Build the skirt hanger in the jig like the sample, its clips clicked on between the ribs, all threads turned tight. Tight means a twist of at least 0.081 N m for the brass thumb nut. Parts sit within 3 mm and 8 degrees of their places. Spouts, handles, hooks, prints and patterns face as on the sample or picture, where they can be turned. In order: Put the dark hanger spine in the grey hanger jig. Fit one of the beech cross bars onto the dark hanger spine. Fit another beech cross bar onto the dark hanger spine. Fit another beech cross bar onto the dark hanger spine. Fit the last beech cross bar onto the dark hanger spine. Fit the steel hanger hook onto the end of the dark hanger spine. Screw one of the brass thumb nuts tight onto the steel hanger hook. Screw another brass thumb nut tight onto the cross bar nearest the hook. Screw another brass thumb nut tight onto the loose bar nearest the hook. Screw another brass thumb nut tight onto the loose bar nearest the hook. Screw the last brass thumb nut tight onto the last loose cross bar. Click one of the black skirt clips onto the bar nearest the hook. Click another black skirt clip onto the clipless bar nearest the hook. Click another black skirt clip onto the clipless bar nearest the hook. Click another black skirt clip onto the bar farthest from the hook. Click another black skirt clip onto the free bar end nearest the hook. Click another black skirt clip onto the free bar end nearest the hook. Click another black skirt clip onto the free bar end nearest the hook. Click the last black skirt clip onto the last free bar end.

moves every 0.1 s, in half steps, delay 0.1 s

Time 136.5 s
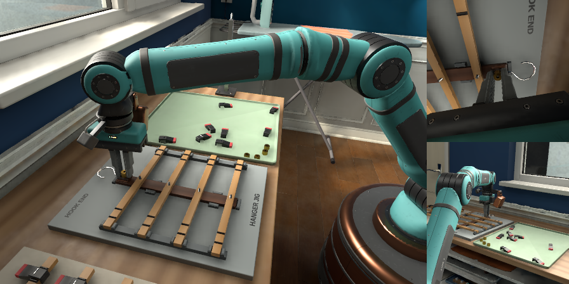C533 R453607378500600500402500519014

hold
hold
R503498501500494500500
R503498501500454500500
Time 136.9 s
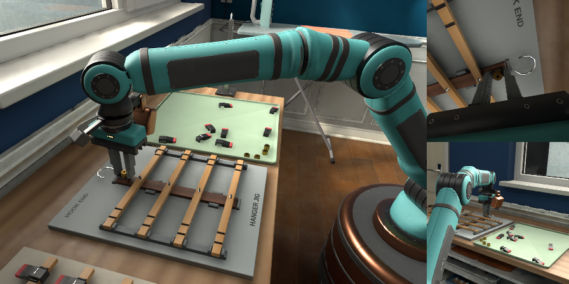C533 R453607378500600500406500535024

R503496501498418501500
R502496501498426501500
hold
hold
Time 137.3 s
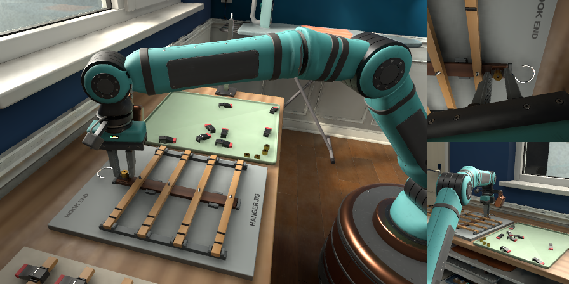C533 R453607378500600499400500497024

hold
hold
R502484502502500500500
R508470504
R531456514502502500500
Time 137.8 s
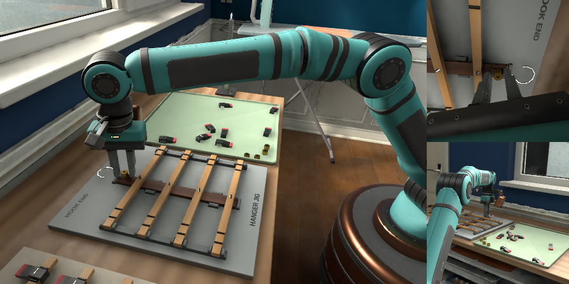C533 R453606378500600500400500495024

R561454525500504500500
R592462538500508502500
R610478546500508502500
R621490549500510500500
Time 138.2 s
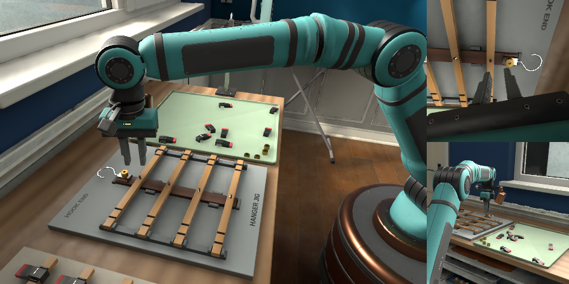C533 R462600381500600500400500497024

R621496550500510500500
R622498550500512500500
R623498550500512500500
R624496551500512498500
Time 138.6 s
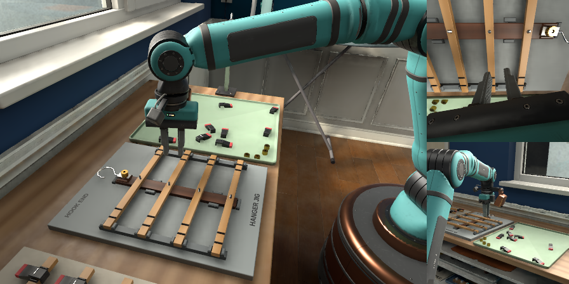C533 R483599390499600500400499504024

R623496551500512498500
R622496551500512498500
R621496551500514500500
R623498552502512500500
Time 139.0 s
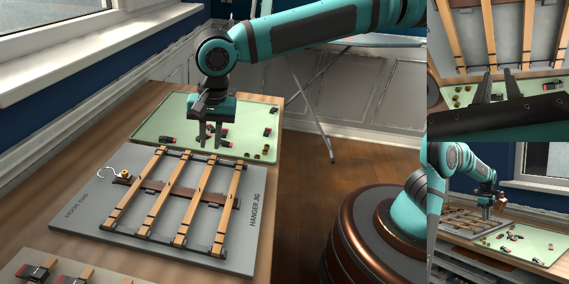C533 R505599399499600500401500512024

R622498552502512500500
R621502550500510498500
R614508547500510500500
R597520540
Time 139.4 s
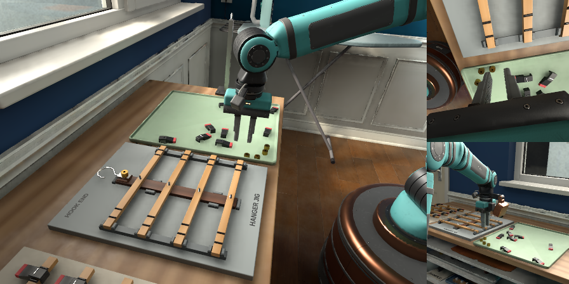C533 R527600408499600500402499519024

R576528531502506500500
R547530518
R525526511
hold
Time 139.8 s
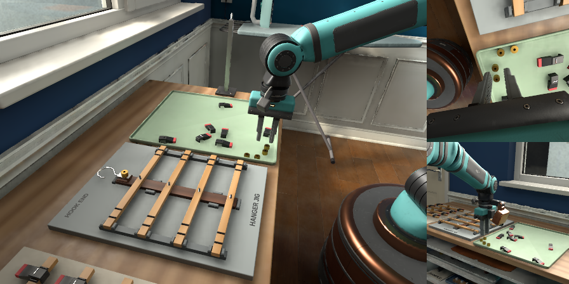C533 R542604414499600500403499523024

hold
R502498500
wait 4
R500498500
hold
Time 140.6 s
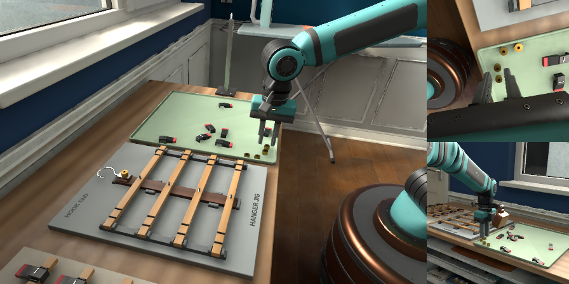C533 R542606414500600501403499523024

hold
R502498500
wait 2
R502510500
R504522499498500499500
R504534499
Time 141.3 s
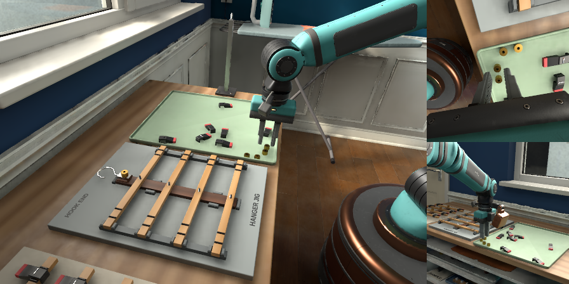C533 R542607414499600501403499523024

R502536500
R502532500
R502522500
hold
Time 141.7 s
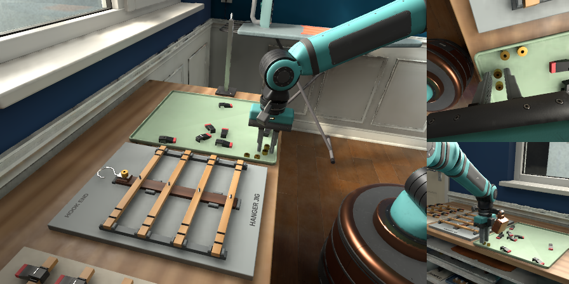C533 R542613414500600500403500523024

hold
hold
R502498501500500502476
hold
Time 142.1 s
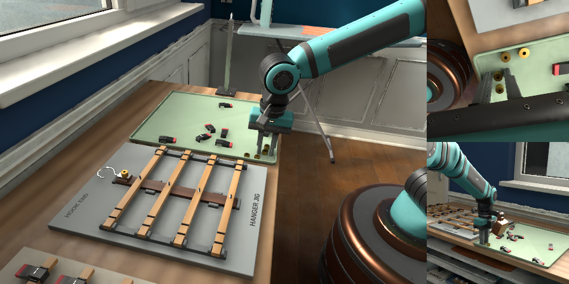C533 R543615414500600500403500523024

hold
hold
R500496500
R500484500
R500470500
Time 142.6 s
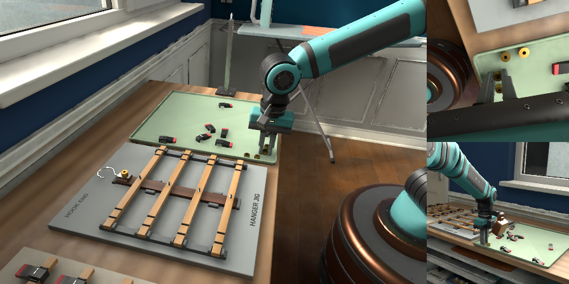C533 R542615414500600500403500523014

R491444496500492500500
R476426487500482500500
R452428476500470500500
R430444464500464500500
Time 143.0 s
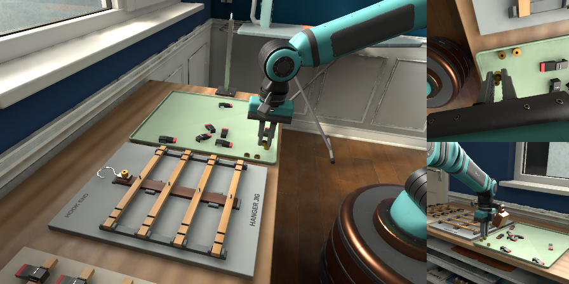C533 R538603412500600500401500514014

R418464461500460500500
R416478458500458500500
R421486461500458500500
R424492462500458500500
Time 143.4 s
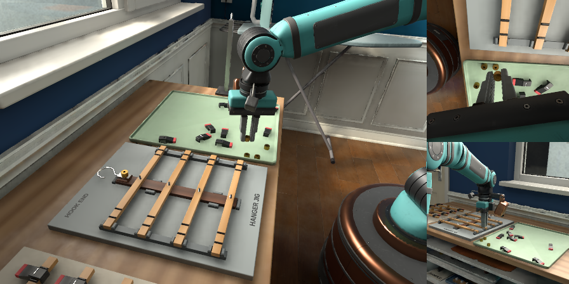C533 R525599406500600500400500492014

R428496463500458500500
R429498464500458502500
R430496466500458502500
R431496467497458501500
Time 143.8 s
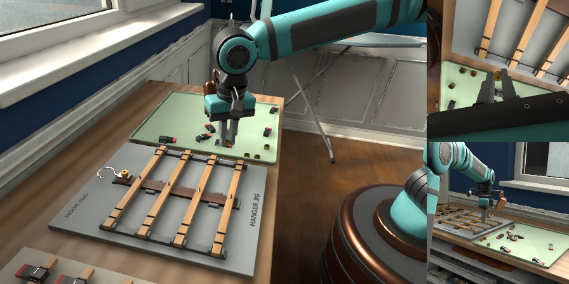C533 R512598399500600501406501466014

R432498466498458499500
R432498467500458500500
R429498467499458502500
R429498465499458502500
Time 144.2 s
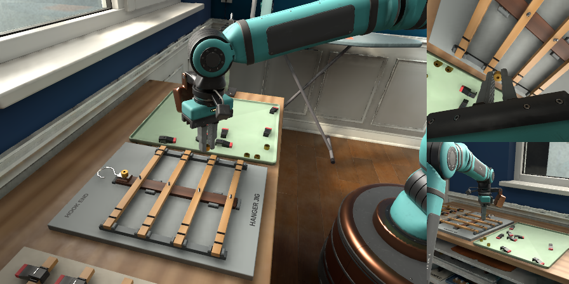C533 R497598392500600501420501439014

R430498467499458502500
R428496464499458502500
R424496463500458500500
R422498462500458500500
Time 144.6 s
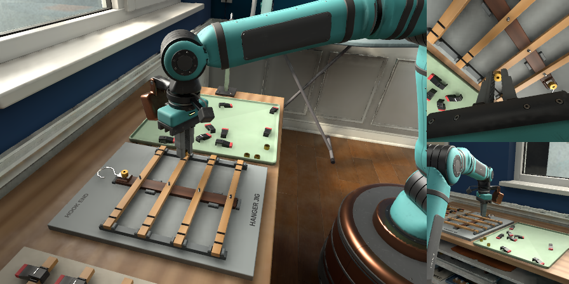C533 R486598386500600500437500423014

R417500460500460500500
R417500462498462501500
R423506463498466501500
R435514468498472501500
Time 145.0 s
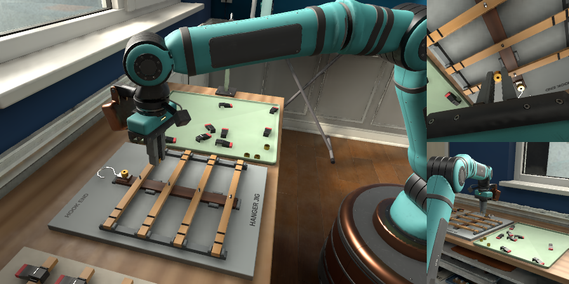C533 R471599379501600500458501409014

R456518478501480502500
R477518490501488502500
R492510496
hold
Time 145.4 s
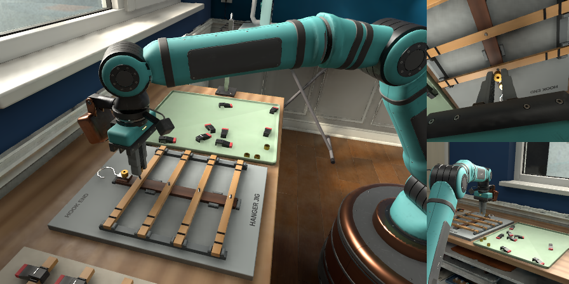C533 R463602375500600501469501405014

hold
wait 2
R501500502
R501506502
R501510502
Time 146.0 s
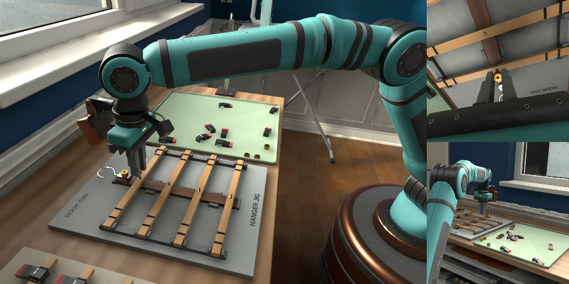C533 R462603375500600501469500405014

R503510501
R503510501
R503510501
R503510501
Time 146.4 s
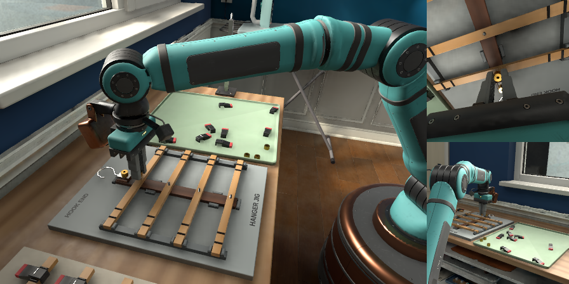C533 R462605375500600501469500405014

R503510501
R501510502
hold
R503496501
hold
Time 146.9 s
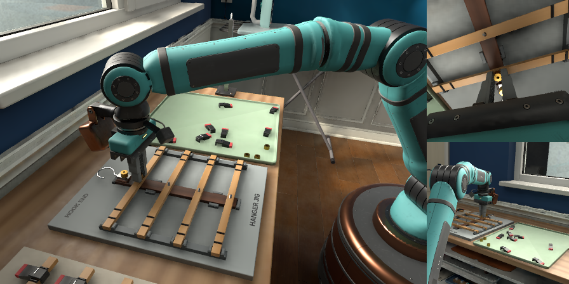C533 R462607375500600500469500405014

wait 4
R501496502498544501500
R501496502498588501500
R501496502500620500500
R501496502500628500500
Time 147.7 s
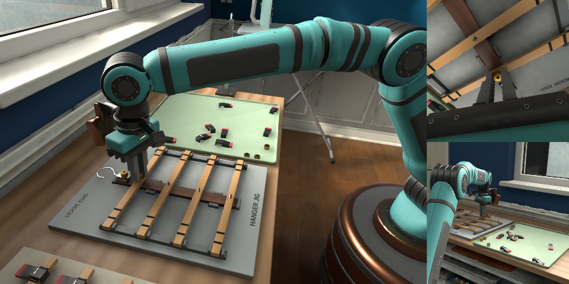C533 R462607375500600500440500420014

R501496501500630500500
R502496501500630500500
R502496501500628500500
R502496500500628500500
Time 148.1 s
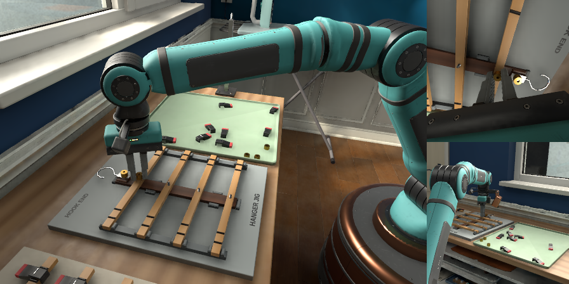C533 R462607375500600500401500488014

R502496502500628500500
R500496502500630500500
R501496502500630500500
R501496502500622500500
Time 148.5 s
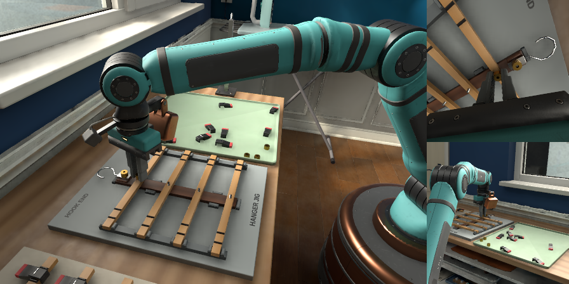C533 R462607375500600500422500563014

R501496501499584501500
hold
R502496501500512500500
hold
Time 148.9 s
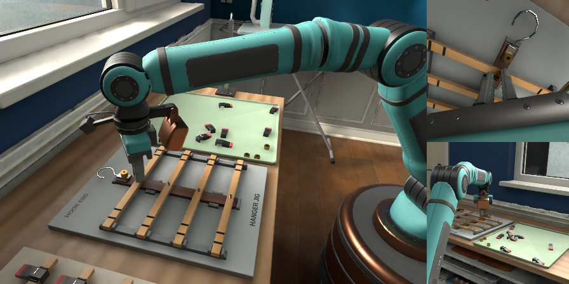C533 R462607375500600500459500591014

hold
R502496501499502502510
R502496501499496502509
R502496501500456500500
R501496503500412500500
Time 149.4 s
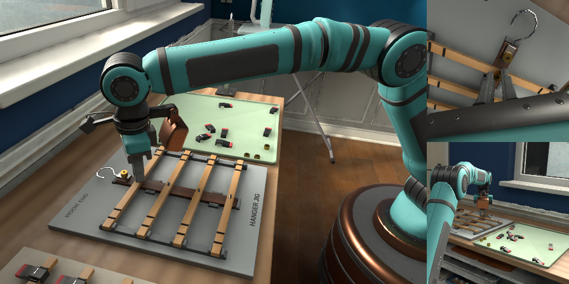C533 R462607375500600500460500592014

R502496501500380500500
R503496502500370500500
R504498502500366500500
R503498501500366500500
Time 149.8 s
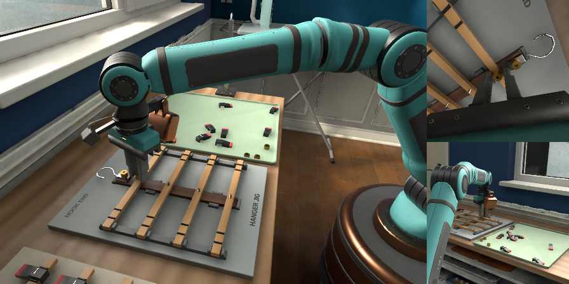C533 R462607375500600500409500541023

R503496501499366503500
R502496502500366502500
R502496502500366502500
R501496503500366500500
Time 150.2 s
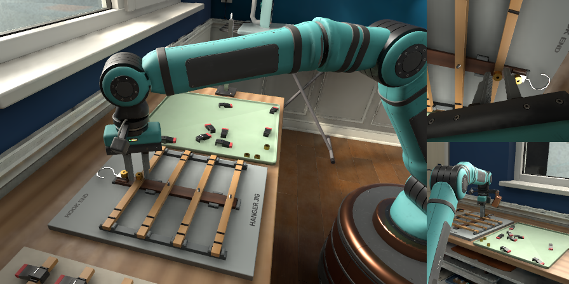C533 R462607375500600500405500470023

R502496501500366500500
R501496501500366500500
R503496500500366500500
R503496501500366500500
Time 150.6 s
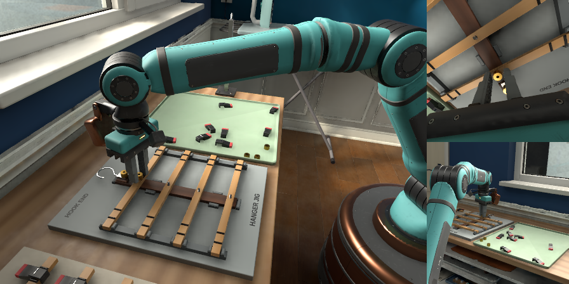C533 R462607375500600500469500405023

R502496502498368500500
R502496502498368500500
R502498502500366500500
R501498503500366500500
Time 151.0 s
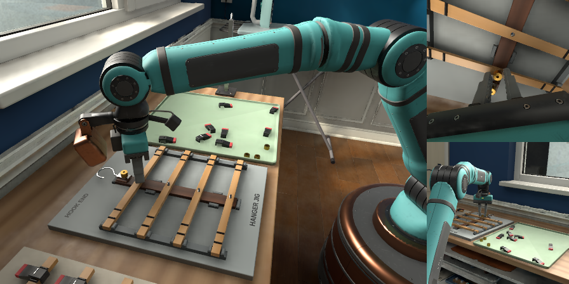C533 R462607375500600500539500408023

R502496501500366500500
R503496503500366500500
R503496501500366500500
R503496501500366500500
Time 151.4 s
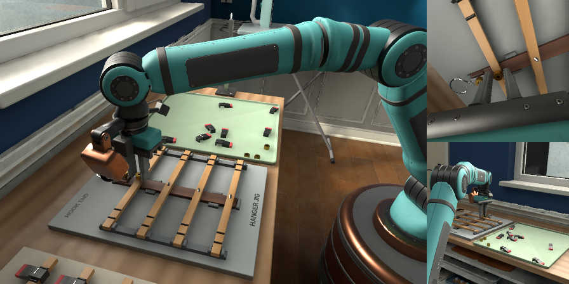C533 R462607375500600501595500468023

R502496502500368500500
R502496502500368500500
R501496502500366500500
R502496501500366500500
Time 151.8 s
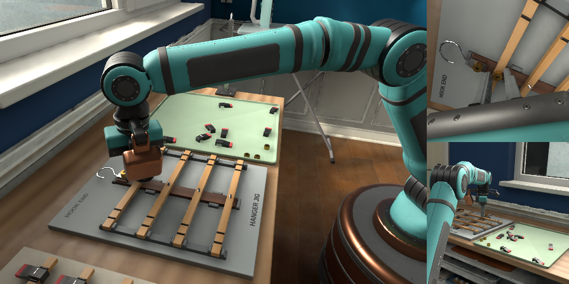C533 R462607375499600500588500548023

R502496501500366500500
R503496500500374500500
R503496501500412500500
hold
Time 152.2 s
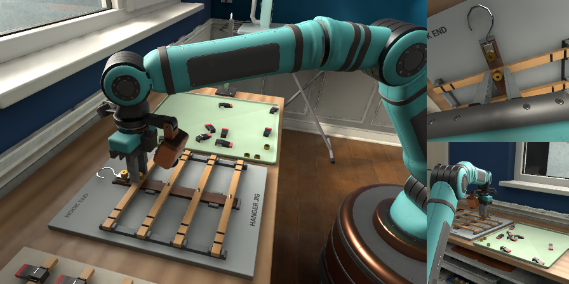C533 R462607375499600500516500599023

hold
hold
hold
R502498502500500500488
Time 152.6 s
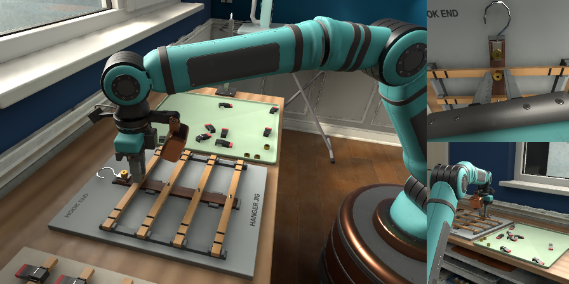C533 R462607375500600500506500600023

hold
hold
hold
R502498502500526500500
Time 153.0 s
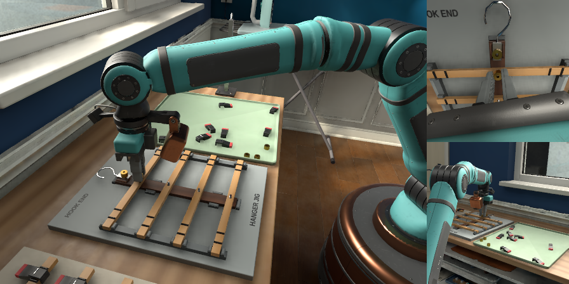C533 R462607375500600500505500600014

R502498502500570500495
R502498502500608500500
R502498502500626500500
R501498502500632500500
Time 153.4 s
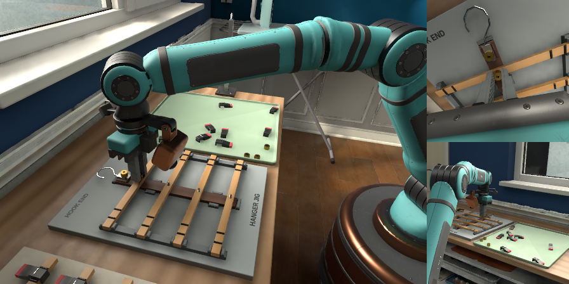C533 R462607375500600500548500588014

R501498502500634500500
R501498501500634500500
R502498501497632501500
R501498503498632499500
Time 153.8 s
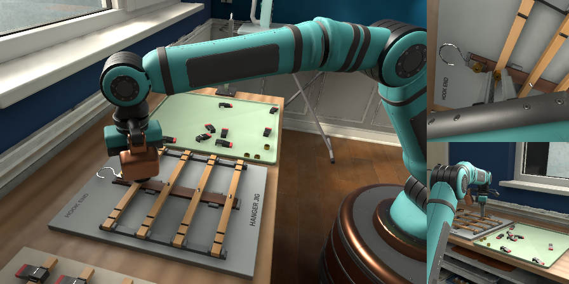C533 R462607375500600501597500523014

R502498502500634500500
R502498502500634500500
R502498501500634500500
R503498501500634500500
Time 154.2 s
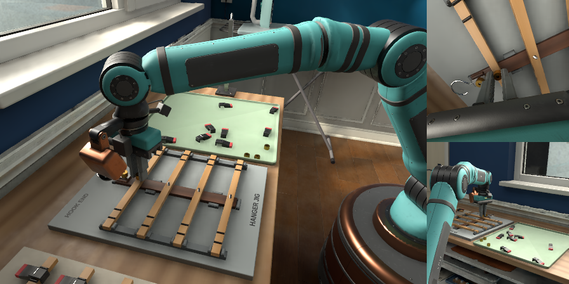C533 R462607375500600500583500444014

R501498502500634500500
R502498501500632500500
R502498501500632500500
R502498500500634500500
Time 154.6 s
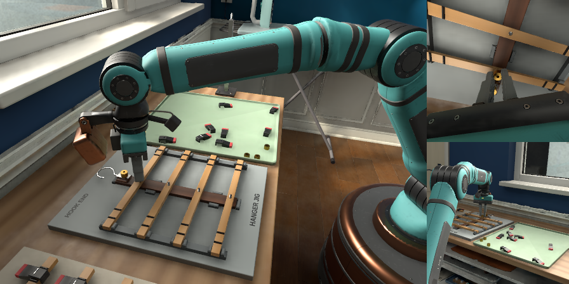C533 R462607375500600500515500401014

R502498502500634500500
R502498502500634500500
R503498501500634500500
R503498501500634500500
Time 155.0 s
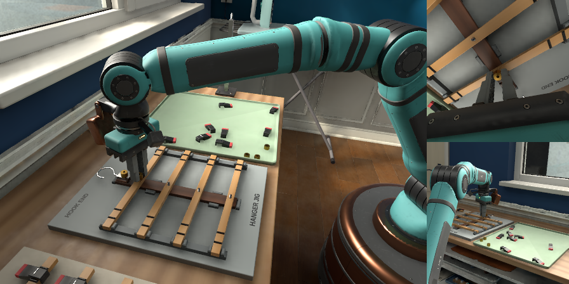C533 R462607375500600500436500423014

R501498501500634500500
R502498501500632500500
R502498501500632500500
R502498500500634500500
